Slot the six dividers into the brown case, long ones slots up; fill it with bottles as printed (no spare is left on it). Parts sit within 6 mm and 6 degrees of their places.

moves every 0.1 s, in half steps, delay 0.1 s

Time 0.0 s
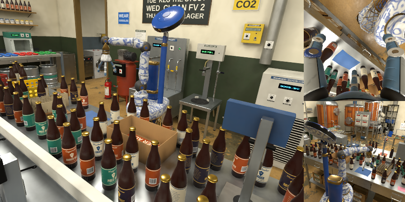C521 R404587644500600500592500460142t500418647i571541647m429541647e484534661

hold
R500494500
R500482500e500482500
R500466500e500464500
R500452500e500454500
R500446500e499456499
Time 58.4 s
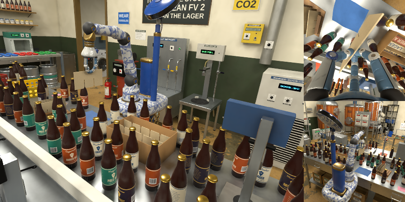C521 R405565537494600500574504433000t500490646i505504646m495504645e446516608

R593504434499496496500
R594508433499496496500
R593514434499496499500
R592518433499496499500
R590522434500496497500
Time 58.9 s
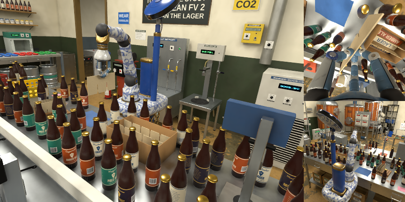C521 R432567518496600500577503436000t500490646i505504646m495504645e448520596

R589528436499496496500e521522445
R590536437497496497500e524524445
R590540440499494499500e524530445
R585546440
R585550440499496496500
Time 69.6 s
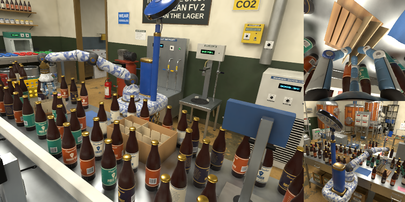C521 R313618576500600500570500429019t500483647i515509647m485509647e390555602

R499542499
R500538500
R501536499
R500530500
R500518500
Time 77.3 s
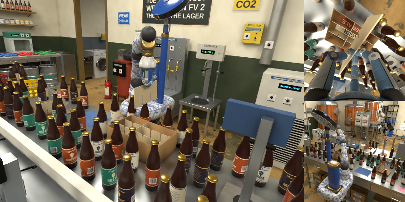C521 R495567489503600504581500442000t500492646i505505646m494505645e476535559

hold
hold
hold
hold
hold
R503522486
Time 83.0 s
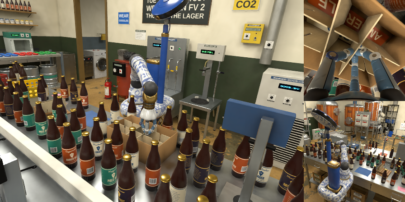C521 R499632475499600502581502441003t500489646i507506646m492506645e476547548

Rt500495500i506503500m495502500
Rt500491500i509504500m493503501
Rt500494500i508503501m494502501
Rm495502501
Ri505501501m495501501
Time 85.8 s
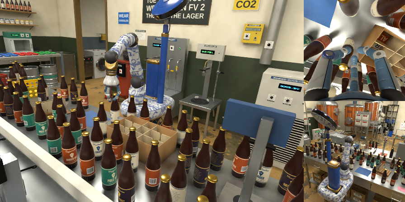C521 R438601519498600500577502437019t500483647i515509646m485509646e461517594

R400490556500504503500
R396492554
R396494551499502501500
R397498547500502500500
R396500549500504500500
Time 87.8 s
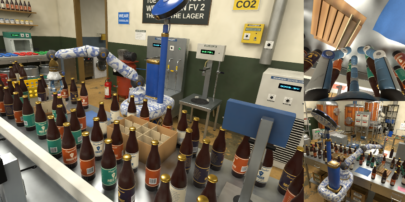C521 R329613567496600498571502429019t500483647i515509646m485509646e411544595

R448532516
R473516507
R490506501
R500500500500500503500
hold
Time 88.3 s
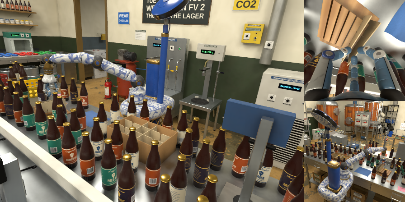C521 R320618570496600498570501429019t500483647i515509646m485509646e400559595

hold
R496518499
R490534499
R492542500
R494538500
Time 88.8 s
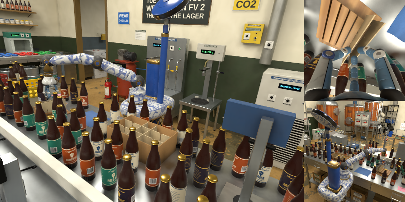C521 R318623570495600498570502429019t500483647i515509646m485509646e400560595

R500534500
R499530499
R500518500
hold
hold
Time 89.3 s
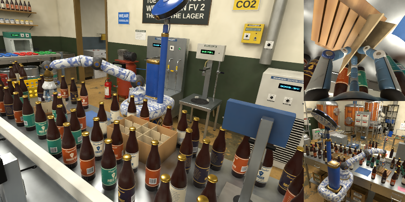C521 R318630570495600498570502429019t500483647i515509646m485509646e399562595

hold
Rt500503500i498499500m502499500
R500500500t500505500i496498500m504498500
Rt500505500i496498500
Rt500505500i496498500m504498500
Rt500505500i496497500m504498500
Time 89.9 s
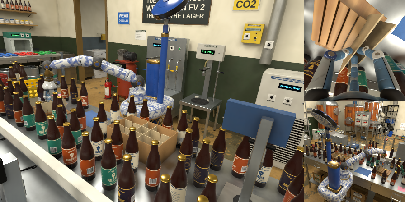C521 R318630570495600498570502429011t500487647i512507646m488507646e399561595

Rt500505500i496497500m504498500
Rt500500499i495497500m500499500
Ri495497499
Rt500502499m501499499
Rt500512495i491494493m511493493
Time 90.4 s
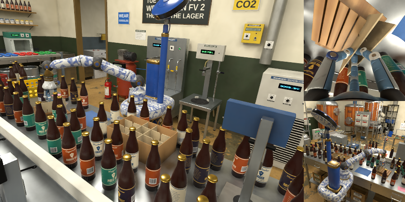C521 R318630570495600498570502429006t500488647i508505648m490506647e399561595

Rt500519490i482489486m521488486
Rt500523486i477484480m525485481
Rm522485482
Rm521485483
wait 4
Ri479483482m521484483
R503500500
hold
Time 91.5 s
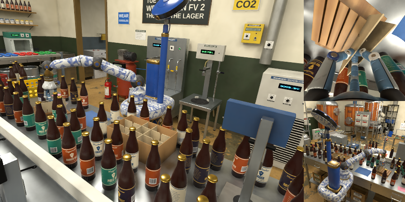C521 R318630570495600498570502429000t500492646i505505646m494505645e399561595

hold
hold
R500476500m520484483
R500454500
R500438500
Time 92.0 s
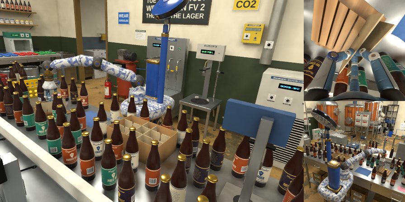C521 R318629570495600498570502429000t500492646i505504646m494505645e400561595

R501434499i480482482m520483483
R508430500503500503500
R514428500506500506500
R518426501509500508500
R521428501509500508500
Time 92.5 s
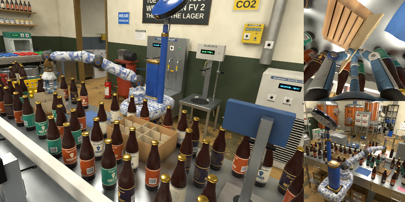C521 R320611570492600500570505429000t500491646i505504646m494504645e402557595

R537434500509500506500
R557444497i481482482m519483483
R582454491
R602460485501500501500
R612462484
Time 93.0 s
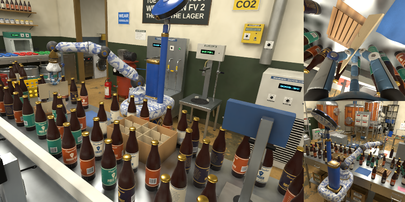C521 R334595569488599505570512429000t500491646i505504646m494504645e421534596

R612462481
R607464480i481482483m518483484
R610466477
R610466474
R609466470500498494500
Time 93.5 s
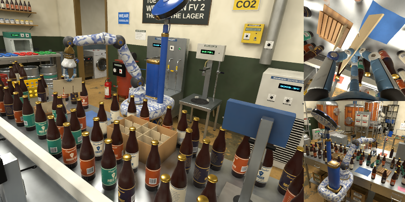C521 R363585564486599505569513429000t500491646i505504646m494504645e445519601

R606468464499496493500
R603470461499496493500
R603472456500496494500
R603474453500496494500
R603476447499494496500t500522486i482482484m517482485
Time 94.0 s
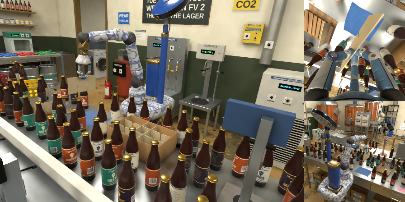C521 R388578555489599504572511431000t500491646i505504646m494504645e458515605

R600478444500494494500
R599478440500496494500
R596480437499496493500
R594482436497496494500
R594484433499494496500
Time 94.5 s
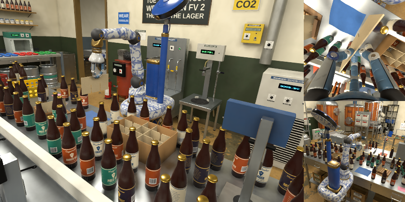C521 R414572540492600503575508434000t500491646i505504646m494504645e465514606

R592486430499494496500
R590488426497496494500i483481484
R587490426497496494500
R586492425499496496500
R586494422499496496500
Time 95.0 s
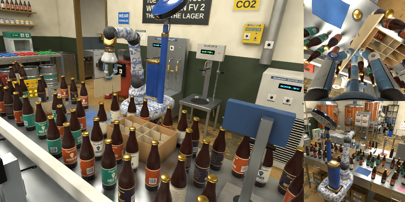C521 R439569522495600501578505437000t500491646i505504646m494504645e464515599

R584494420499494496500
R583496419497494494500t500523485i484482484m516482485
R582496418497496494500
R579498418
R573498420497498497500
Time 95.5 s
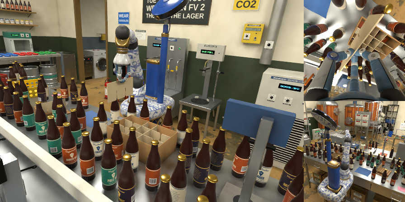C521 R463567499499600501580502441000t500491646i505504646m494504645e463524575

R559500437
R542500455499498499500
R521498476
Ri485481485m515482486
hold
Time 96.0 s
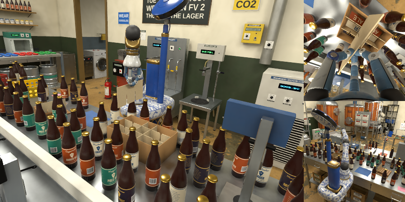C521 R475567486500600501581501442000t500491646i505504646m494504645e467532563

hold
hold
R500500500 B499504500
B496511500
B493519500
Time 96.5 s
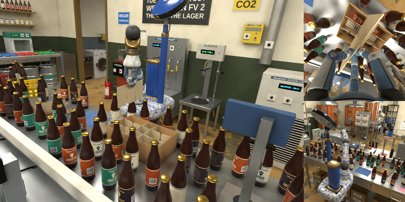C521 R475567486500600500581500442000t500491647i505504646m494503645e468532563

B491526500
B489531500
Rt500524485i486481486m514482486 B488534500
B487537500
B486539500
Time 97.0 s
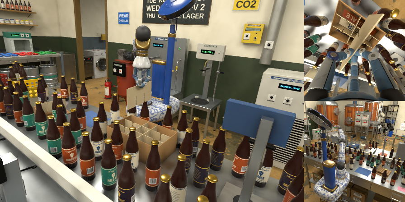C521 R489567482500600500581500442000t500491647i505504646m494503645e482532559

B486537501
B488533501
B490529500
Rt500524484m513481486 B493522500
B495515500
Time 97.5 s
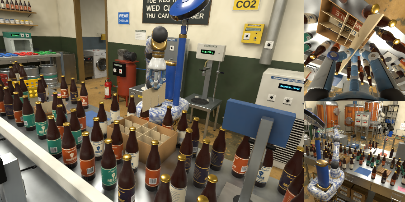C521 R508567477500600500581500442000t500491647i505504646m494503645e500532553

hold
hold
hold
hold
hold
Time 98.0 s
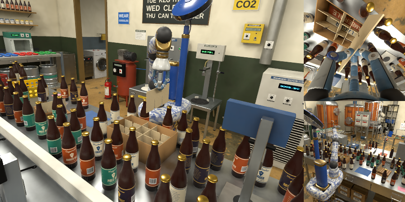C521 R511567476500600500581500442000t500491647i505503646m494503645e504532552

hold
hold
hold
R500522489
R501548476
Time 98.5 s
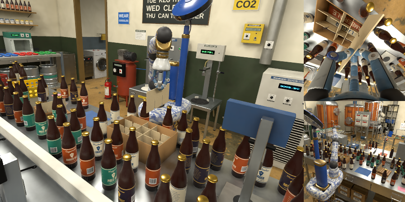C521 R511568476500600500581500442000t500491647i505503646m494503645e504532552

R503574463
R503586458
R501590459
R501586465
R501572479
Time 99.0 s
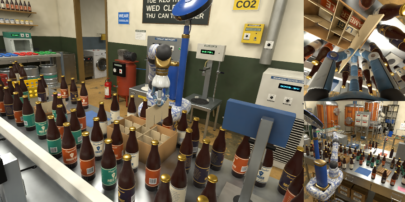C521 R512588466500600501581501442000t500491647i505503646m494503645e503537547

R500550489
R500526497
hold
hold
R500498500
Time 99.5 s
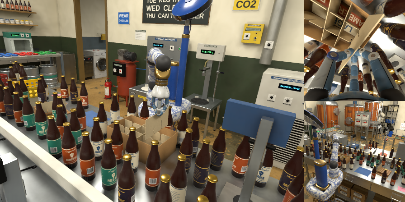C521 R512597464500600500581500442000t500491647i505503646m494503645e502539545

hold
R500502500
R501508501500498500500
R501516501500496500500
R501518501501496501500
R500516500t501525483i487481486m512481487
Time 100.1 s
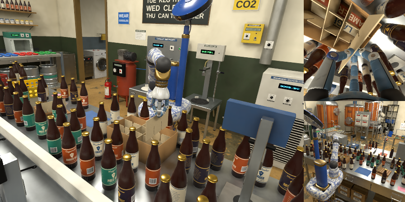C521 R512600464500600500582500443000t500491647i505503646m494503645e502539545

R499514499
R496510496
R496510496
R499510496
R500514500
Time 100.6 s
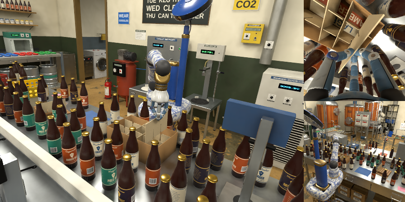C521 R512603463499600501582501443000t500491646i505503646m494503645e502540544

R503518503497500500500
R503522506496500501500
R504526507496500501500
R503530506497500503500
R503532503497500503500
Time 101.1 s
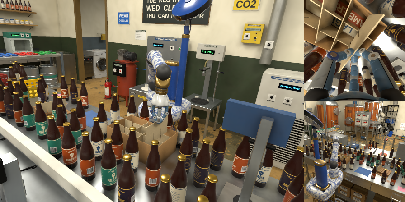C521 R512610464498600499582501443000t500491646i505503646m494503645e501538546

R501534501496500501500
R500532503
R500532503499500501500
R501532501
R500532500
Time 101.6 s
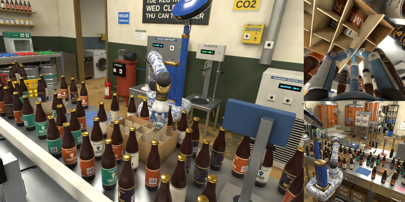C521 R513618465497600497582501443000t500491646i505503646m494503645e501538546

R500534500
R500540500
R500542500
R499534501
R500524500
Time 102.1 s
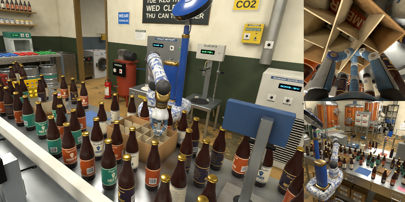C521 R513628465497600497582501443000t500491646i505503646m494503645e501541544

R501518501
R500514500
hold
hold
R500500500t501520488i488490491m512489491
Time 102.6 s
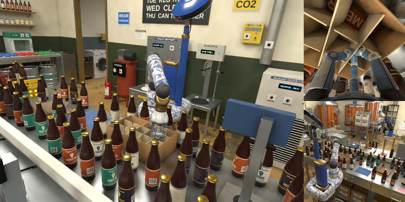C521 R513631465497600497582501443000t500491646i505503646m494503645e501542543

Rt500507496i497495497m503495497
Rt500499500i501500500m499500500
Rt500498500i501500500m499500500
Rt500499500i502500500m498500500
Rt500499500i502501500m498501500
Rt500495500i507503500m495503500
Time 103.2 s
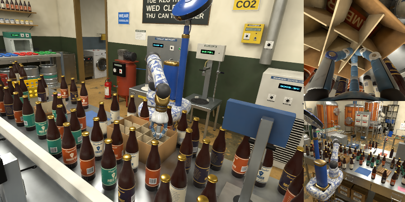C521 R513631465497600497582501443005t500487647i507505646m492505646e501542543

Rt500492499i510505500m491505500
Rm493504501
Rt500498500
Ri504502501
Ri504502502
Ri504501502m498501501
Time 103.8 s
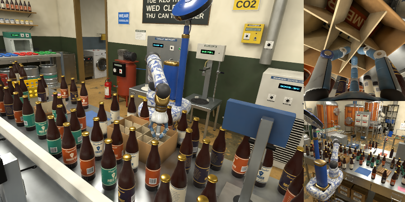C521 R513631465497600497582501443020t500481647i515509645m485509646e501542543

Ri505501502
hold
R501496501m498501501
R501472501
R496442504i504501501
R472428526i499500500
R447430548m500499500
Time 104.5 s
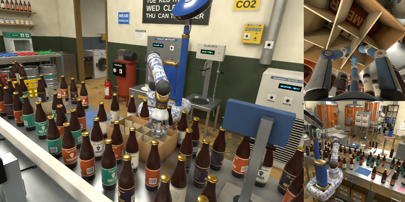C521 R513625465497600497582501443024t500481647i519510647m483510647e501540544

R428436564501502499500i497499499
R421446568501504499500
R420456570503506500500
R417462573503506500500
R416466574504506499500
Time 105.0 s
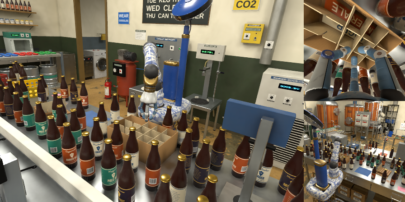C521 R493609482497600496581500441022t500481647i517509647m483509647e495525565

R413470577503506497500
R413474577504506499500
R413476577503506500500
R413476577503506500500
R413478577501506499500
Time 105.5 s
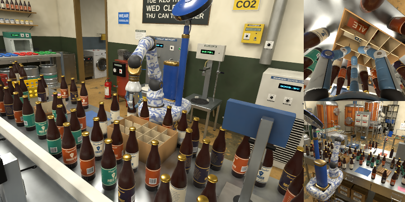C521 R473602500498600498578500437022t500481647i517509647m483509647e493519578

R413478577503506500500
R414480575503506500500
R414480575503504500500
R413480577501504499500
R414482575501506499500
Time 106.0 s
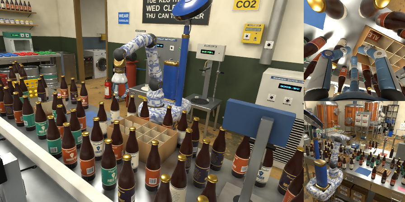C521 R450597520499600498575500434022t500481647i517509647m483509647e494516589

R414482575503506500500
R414482575503506500500
R414482575503506500500
R414482575501506499500
R420484570
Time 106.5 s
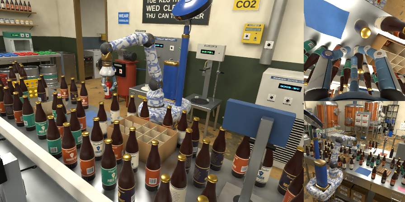C521 R428592540500600499571500430022t500481647i517509647m483509647e490516592

R435486557
R454490541501502501500
R476494521
R493498507501500501500
hold
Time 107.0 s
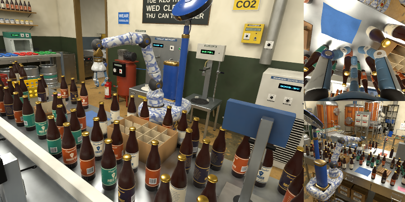C521 R413589553500600500570500429022t500481647i517509647m483509647e484518593

hold
hold
B500495500
B501487500
B502477500
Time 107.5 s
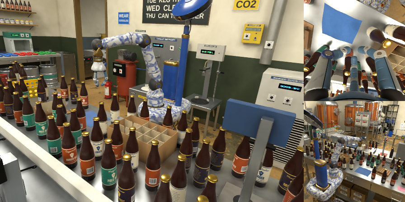C521 R413589554500600500570500429022t500481647i517509647m483509647e484518594

B503467500
B503459500
B503453501
B503447501
B504444500
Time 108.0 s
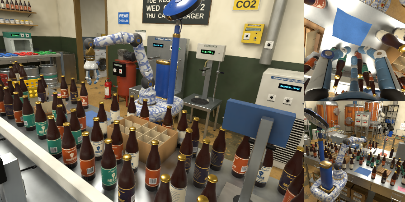C521 R395589564500600500570500429022t500481647i517509647m483509647e468518603

B504443500
B504443500
R500500500 B504446500
B504450500
B503456501
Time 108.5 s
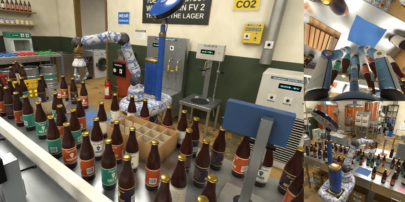C521 R368589581500600500570500429022t500481647i517509647m483509647e439518621

B503464501
B502473500
B501482500
hold
hold
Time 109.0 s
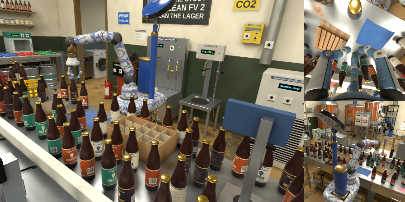C521 R358589587500600500570500429022t500481647i517509647m483509647e429518627

hold
hold
hold
B503500500
B510499499
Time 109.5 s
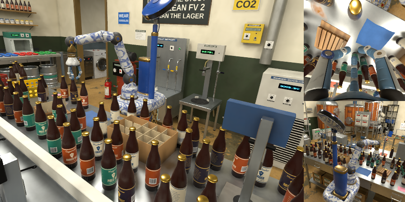C521 R358589587500600500570500429022t500481647i517509647m483509647e429518627

B518498498
B521498498
B517498499
hold
hold
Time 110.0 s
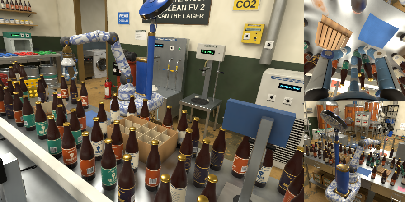C521 R352589581500600500570500429022t500481647i517509647m483509647e423518622

hold
hold
hold
hold
R479512487t500502500i499499500m502499500
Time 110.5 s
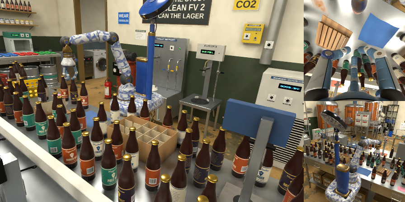C521 R352589581500600500570500429022t500481647i517509647m483509647e423518622

R453528473t500503499i496498499m505498498
R431542462t500501500i499500500m502500500
R422548457
R418554452
R418560452
